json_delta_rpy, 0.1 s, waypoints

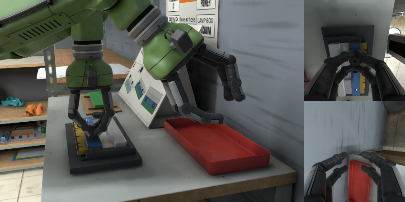R 593 -391 1022, 64 -24 -73, -76 -4 -65, 30, tips 18 -23 147, 18 23 147, -18 23 147, -18 -23 147. L 425 -168 930, 0 0 -100, -99 11 0, 0, tips 20 4 146, 18 -3 146, -18 -4 146, -18 7 145. Base. Camera 330 -816 1155, 32 91 -25, 94 -33 -2

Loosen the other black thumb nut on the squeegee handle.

{"right": {"position": {"x": -0.2, "y": 0.3, "z": 0.2}, "rotation": {"roll": 0.0, "pitch": -0.3, "yaw": -0.2}, "index": {"index_x": 0.0, "index_y": -0.3, "index_z": 0.1}, "middle": {"middle_x": 0.0, "middle_y": -0.2, "middle_z": 0.1}, "ring": {"ring_x": 0.0, "ring_y": 0.2, "ring_z": 0.1}}, "left": {"position": {"x": 0.1, "y": 0.0, "z": 1.0}, "rotation": {"roll": 0.0, "pitch": 0.1, "yaw": -2.0}, "thumb": {"thumb_x": -1.1, "thumb_y": 4.2, "thumb_z": -1.1}, "index": {"index_x": 0.0, "index_y": -2.8, "index_z": -1.6}, "middle": {"middle_x": 0.0, "middle_y": -1.9, "middle_z": -1.5}, "ring": {"ring_x": 0.0, "ring_y": 0.3, "ring_z": -1.1}}, "base": {"forward": -0.6, "left": 0.3, "turn_left": 0.0}}
